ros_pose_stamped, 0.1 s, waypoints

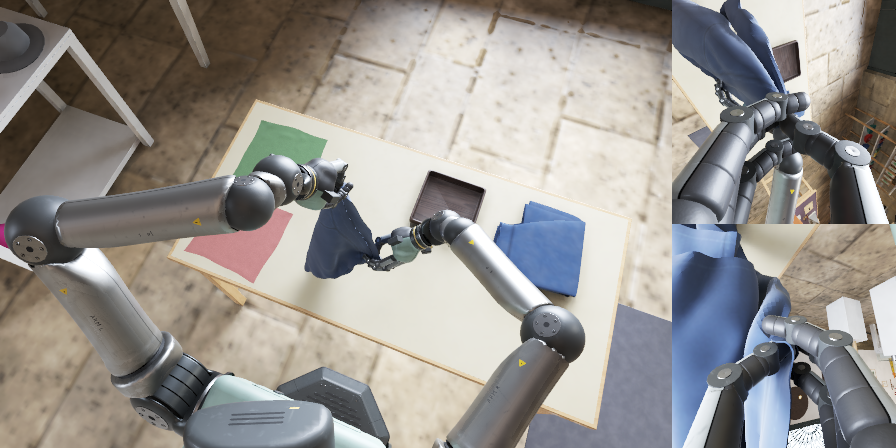R 528 11 316, -36 62 -70, -86 -51 0, 0, tips 0 -3 144, 23 -8 141, 0 14 150, -23 -4 143. L 536 106 663, 51 -18 -84, 81 -24 54, 0, tips 0 5 141, 23 12 141, 0 -9 150, -23 12 141. Base. Camera 174 -69 1443, 34 17 -93, 38 -93 -3
right_pose: {position: {x: 0.5281, y: 0.0113, z: 0.3161}, orientation: {x: -0.801, y: 0.455, z: 0.338, w: 0.193}}
right_gripper: {position: 0.0000}
right_thumb: {thumb_x: 0.0000, thumb_y: -0.0026, thumb_z: 0.1444}
right_index: {index_x: 0.0230, index_y: -0.0083, index_z: 0.1413}
right_middle: {middle_x: 0.0000, middle_y: 0.0142, middle_z: 0.1497}
right_ring: {ring_x: -0.0230, ring_y: -0.0040, ring_z: 0.1434}
left_pose: {position: {x: 0.5362, y: 0.1060, z: 0.6625}, orientation: {x: 0.772, y: 0.571, z: 0.155, w: 0.233}}
left_gripper: {position: 0.0000}
left_thumb: {thumb_x: 0.0000, thumb_y: 0.0053, thumb_z: 0.1412}
left_index: {index_x: 0.0230, index_y: 0.0115, index_z: 0.1406}
left_middle: {middle_x: 0.0000, middle_y: -0.0085, middle_z: 0.1497}
left_ring: {ring_x: -0.0230, ring_y: 0.0118, ring_z: 0.1408}
base: {forward: 0.0000, left: 0.0000, turn_left: 0.000}

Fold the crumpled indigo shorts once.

right_pose: {position: {x: 0.5303, y: 0.0112, z: 0.3144}, orientation: {x: -0.800, y: 0.456, z: 0.339, w: 0.192}}
right_thumb: {thumb_x: 0.0000, thumb_y: 0.0201, thumb_z: 0.1297}
right_index: {index_x: 0.0230, index_y: -0.0088, index_z: 0.1410}
right_middle: {middle_x: 0.0000, middle_y: -0.0088, middle_z: 0.1402}
right_ring: {ring_x: -0.0230, ring_y: -0.0093, ring_z: 0.1405}
left_pose: {position: {x: 0.5390, y: 0.1062, z: 0.6617}, orientation: {x: 0.772, y: 0.572, z: 0.154, w: 0.231}}
left_thumb: {thumb_x: 0.0000, thumb_y: -0.0064, thumb_z: 0.1341}
left_index: {index_x: 0.0230, index_y: 0.0115, index_z: 0.1411}
left_middle: {middle_x: 0.0000, middle_y: 0.0127, middle_z: 0.1395}
left_ring: {ring_x: -0.0230, ring_y: 0.0101, ring_z: 0.1408}
base: {forward: -0.0007, left: 0.0000, turn_left: 0.000}
